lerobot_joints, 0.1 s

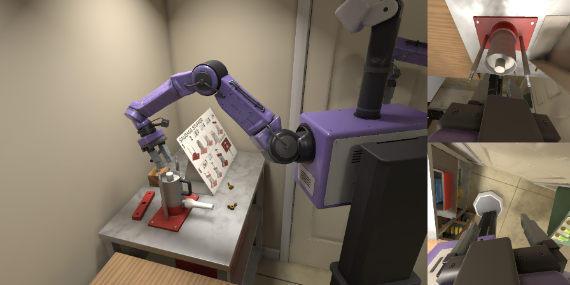R joints 155 66 68 130 1 -130 111, 300 -221 378, 0 0 -100, 0 -100 0, 94. L joints 154 34 -49 78 31 -106 30, 294 607 232, -28 -36 -89, 80 -60 -1, 40. Torso joints 787. Base. Camera -593 515 722, 90 -10 -43, -14 -99 -6
{"right_j1.pos": 155.1, "right_j2.pos": 65.9, "right_j3.pos": 68.3, "right_j4.pos": 129.5, "right_j5.pos": 1.3, "right_j6.pos": -130.4, "right_j7.pos": 111.2, "right_grip.pos": 100, "left_j1.pos": 153.9, "left_j2.pos": 34.3, "left_j3.pos": -48.9, "left_j4.pos": 77.7, "left_j5.pos": 31.4, "left_j6.pos": -106.0, "left_j7.pos": 30.1, "left_grip.pos": 43, "t1.pos": 786.6, "forward.pos": 0.0, "left.pos": 0.0, "turn_left.pos": 0.0}

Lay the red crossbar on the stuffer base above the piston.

{"right_j1.pos": 155.1, "right_j2.pos": 65.8, "right_j3.pos": 68.3, "right_j4.pos": 129.5, "right_j5.pos": 1.2, "right_j6.pos": -130.3, "right_j7.pos": 111.2, "right_grip.pos": 100, "left_j1.pos": 153.8, "left_j2.pos": 35.6, "left_j3.pos": -53.2, "left_j4.pos": 75.6, "left_j5.pos": 37.8, "left_j6.pos": -101.0, "left_j7.pos": 41.0, "left_grip.pos": 43, "t1.pos": 786.6, "forward.pos": -0.2, "left.pos": 0.0, "turn_left.pos": 0.0}
